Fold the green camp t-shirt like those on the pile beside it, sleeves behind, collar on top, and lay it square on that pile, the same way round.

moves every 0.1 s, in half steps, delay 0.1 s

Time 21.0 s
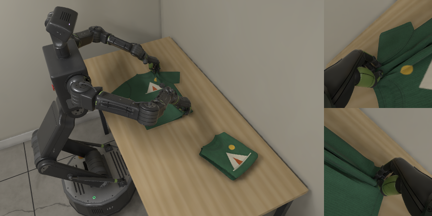C545 R520811553500600500591500541000t512553617i521556625m504562626r487554622l473555610e476732476 L476811650501600500409500459000t521449619i523437626m504446623r488445622l472443609e385747671

hold
Li498528488
Lm500507497
hold
hold
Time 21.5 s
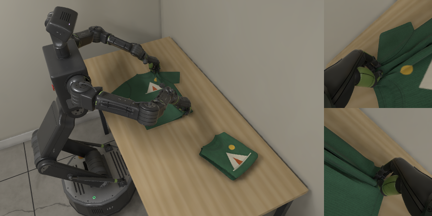C545 R520811553500600500591500541000t511553617i521556625m504562626r487554622l472555610e476732476 L476811650501600500409501459000t521449619i523437626m504446623r488446622l472444609e385747671

hold
Lt500473482i496528488
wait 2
R495494496e502492499 L495494496e502492503
R491486494e500484493 L489486495
R487478492 L487478495i496529488m501507497
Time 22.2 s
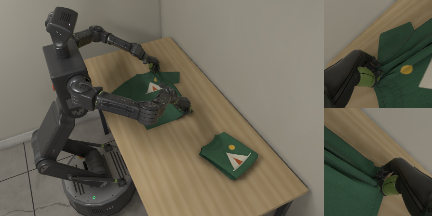C545 R519811553500600499591500541000t511553617i521556625m504562626r487554622l472555610e476731476 L476810649500600500409500459000t521449619i523437626m504447623r488446622l472444609e385746671

R484472491 L484472494t500472482
R482470491 L481470494r500501500l501501500
R479468490 L477468492t501471481
R475464488 L474466491i497530487m501507496
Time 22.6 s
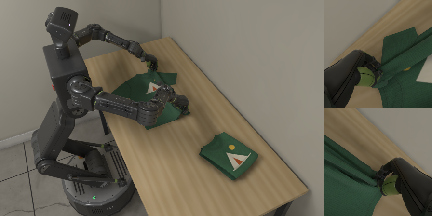C545 R516805551500600500591500541000t511553617i521556625m504562626r487554622l472555610e475728473 L472805648500600500409500459000t520449620i522436627m504447623r488447622l472445609e382744673

R473464485 L470464489r500501500l500501500
R470462484 L469462487
R467460484 L465460485
R464460483 L464458486
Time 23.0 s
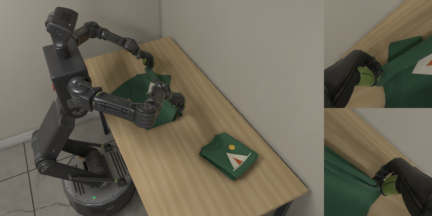C545 R510797549500600500591500541000t511553617i521556625m504562626r487554622l472555610e473725467 L466797646501600500409500459000t520448620i523436627m505447623r488448622l473446609e378741675

R461458483 L463458485m500508496
R461456483 L460458484
R461456483e486476476 L460458484
R461456483 L463456485
